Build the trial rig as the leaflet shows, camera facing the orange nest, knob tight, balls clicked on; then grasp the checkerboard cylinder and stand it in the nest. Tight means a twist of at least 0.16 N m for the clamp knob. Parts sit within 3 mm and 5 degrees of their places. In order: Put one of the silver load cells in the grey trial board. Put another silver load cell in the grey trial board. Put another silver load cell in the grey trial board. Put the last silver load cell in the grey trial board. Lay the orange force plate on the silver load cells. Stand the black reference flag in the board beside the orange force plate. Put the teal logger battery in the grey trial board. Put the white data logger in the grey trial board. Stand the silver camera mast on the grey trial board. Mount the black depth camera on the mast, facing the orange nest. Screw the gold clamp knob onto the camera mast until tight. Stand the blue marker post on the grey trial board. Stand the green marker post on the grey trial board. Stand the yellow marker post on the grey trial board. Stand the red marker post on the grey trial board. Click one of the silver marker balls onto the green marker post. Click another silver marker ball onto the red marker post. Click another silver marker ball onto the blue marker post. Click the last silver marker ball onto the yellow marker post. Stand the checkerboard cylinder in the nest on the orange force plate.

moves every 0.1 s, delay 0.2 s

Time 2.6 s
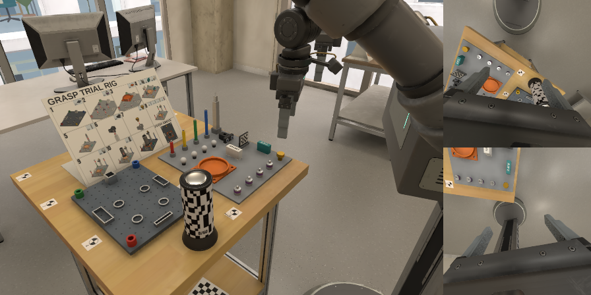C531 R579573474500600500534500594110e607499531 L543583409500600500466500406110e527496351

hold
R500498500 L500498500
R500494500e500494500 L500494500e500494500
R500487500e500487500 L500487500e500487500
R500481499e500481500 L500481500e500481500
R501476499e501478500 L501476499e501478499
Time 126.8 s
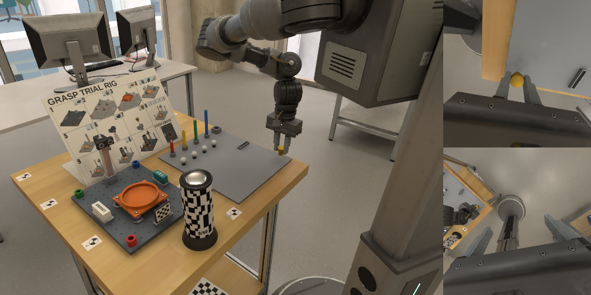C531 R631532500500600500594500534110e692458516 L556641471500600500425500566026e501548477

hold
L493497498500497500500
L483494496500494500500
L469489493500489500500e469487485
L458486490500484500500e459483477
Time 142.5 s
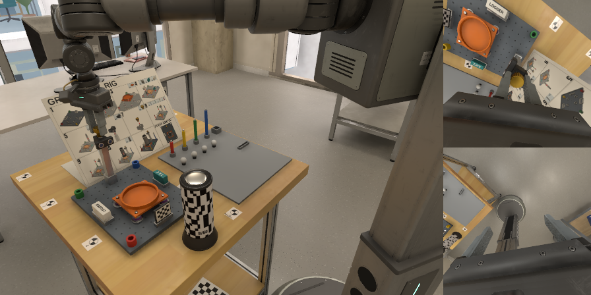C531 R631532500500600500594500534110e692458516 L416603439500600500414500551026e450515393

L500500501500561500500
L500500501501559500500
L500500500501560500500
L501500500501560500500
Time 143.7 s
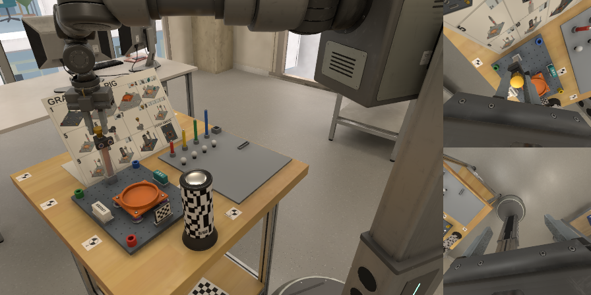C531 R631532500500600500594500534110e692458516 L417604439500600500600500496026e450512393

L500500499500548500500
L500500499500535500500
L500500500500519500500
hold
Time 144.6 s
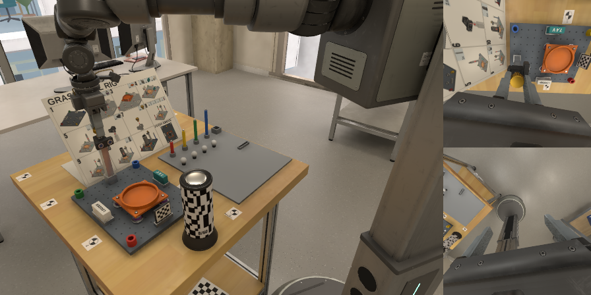C531 R631532500500600500594500534110e692458516 L417604439500600500561500421026e450511393

hold
L501499500500493500500
L501499500500482500500
L500500500500466500500
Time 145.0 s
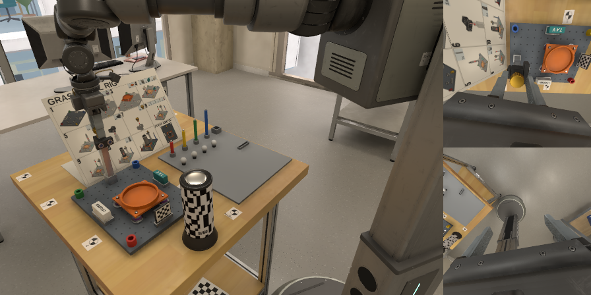C531 R631532500500600500594500534110e692458516 L417604439500600500562500422037e450511393

L500500500500451500500
L500500500500443500500
L500500500500441500500e500500499
L500500500500440500500
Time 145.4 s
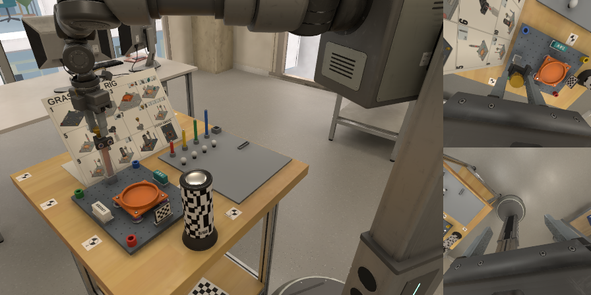C531 R631532500500600500594500534110e692458516 L417604439500600500594500466037e450512393

L501499500500439500500
L501499500500440500500
L500500500500439500500
L500500500500440500500
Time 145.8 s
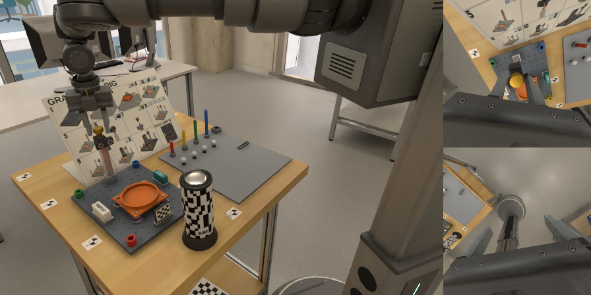C531 R631532500500600500594500534110e692458516 L417604439500600500591500541037e450513393

L500500501500440500500e499499500
L500500501500440500500
L500499501500440500500
L500500499500440500500
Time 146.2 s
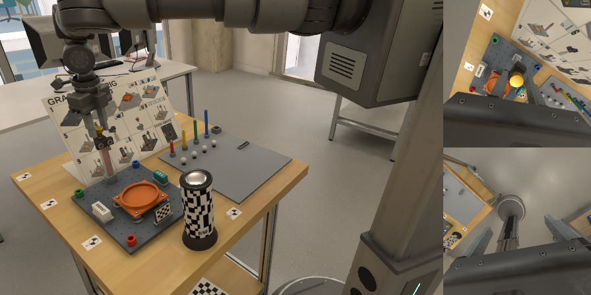C531 R631532500500600500594500534110e692458516 L417604439500600500516500599037e450513393

L500500500500440500500
L500500500500440500500
L500499500500439500500
L500499499500440500500e499499499
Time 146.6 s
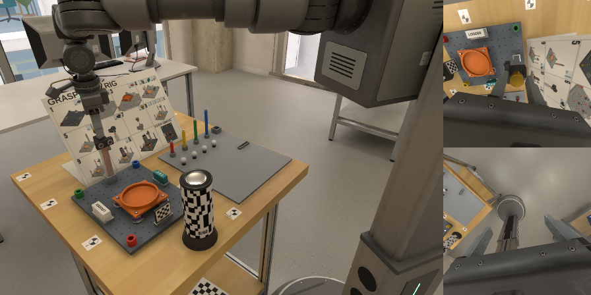C531 R631532500500600500594500534110e692458516 L417604439500600500443500582037e450515393

L500500500500440500500
L500500500500440500500
L500500500500439500500
L500500499500440500500
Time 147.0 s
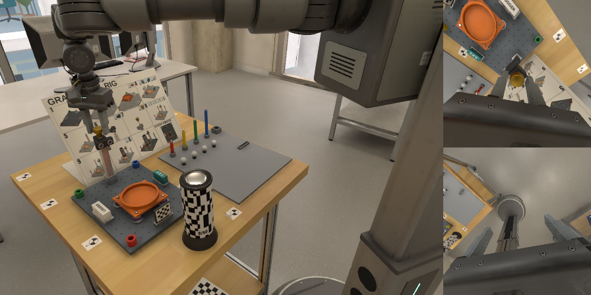C531 R631532500500600500594500534110e692458516 L416603439499600500400499508037e450515393

L500500499500440500500
L500499499500440500500
L501499500501440500500e500499500
L501500500501446500500
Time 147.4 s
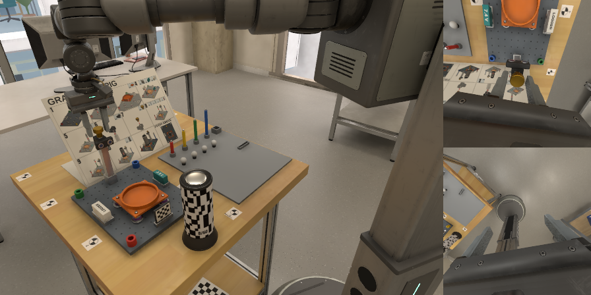C531 R631532500500600500594500534110e692458516 L416603439500600499431499428037e450516393

L501500500500457500500
L500500500500474500463
L500500500500488500500
hold
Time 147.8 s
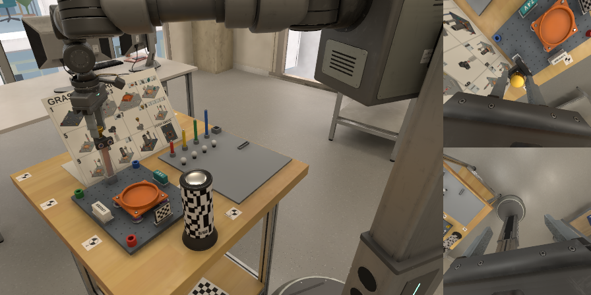C531 R631532500500600500594500534110e692457516 L417603439500600500500500400037e450516392

hold
L500500500500507500500
L500500500500519500500
L500500500500534500500
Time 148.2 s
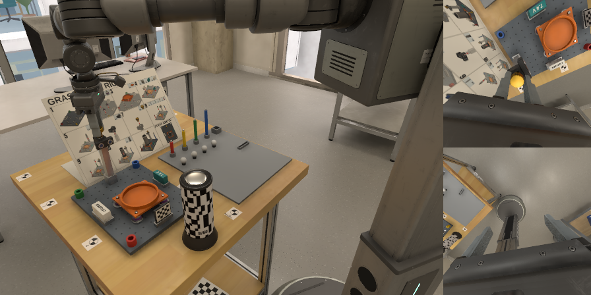C531 R631532500500600500594500534110e692457516 L416603439500600500509500400026e450517392

L500500500500548500500
L500500500500556500500
L500500501500560500500
L500500501500560500500e500494501
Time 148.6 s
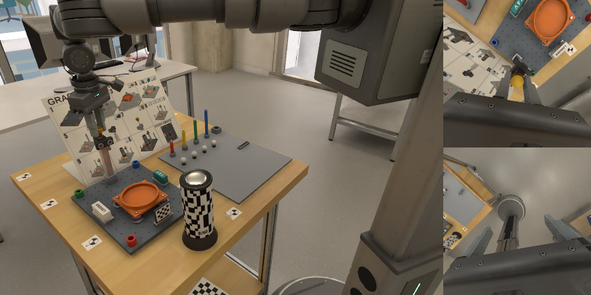C531 R631532500500600500594500534110e692457516 L416603439500600500456500410026e450516392

L500500501500561500500
L500500501500560500500
L500500501500561500500
L500500501500561500500
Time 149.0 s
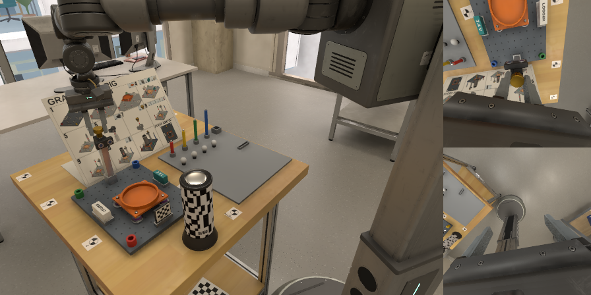C531 R631532500500600500594500534110e692458516 L416603439500600500403500477026e450515393

L500500500500561500500
L501500500501560500500
L501500500501561500500
L501500500500561500500
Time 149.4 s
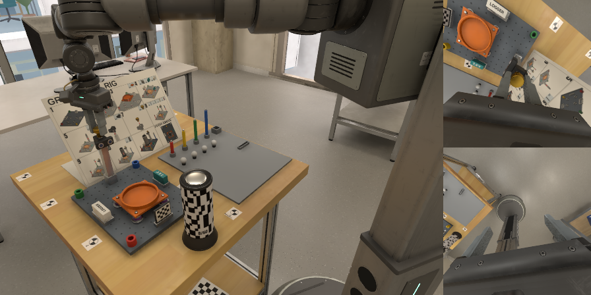C531 R631532500500600500594500534110e692458516 L416603439500600500414500551026e450515393

L500500501500560500500e499495501
L500500500501560500500
L501500500501560500500
L501500500501560500500
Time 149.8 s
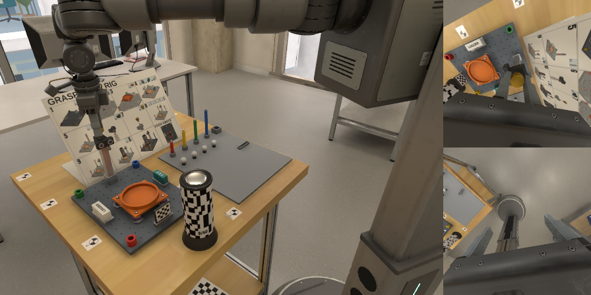C531 R631532500500600500594500534110e692458516 L417603439500600500485500599026e450514393

L501500500501560500500
L500500500501560500500
L500500500501561500500e500495501
L500500500500561499500
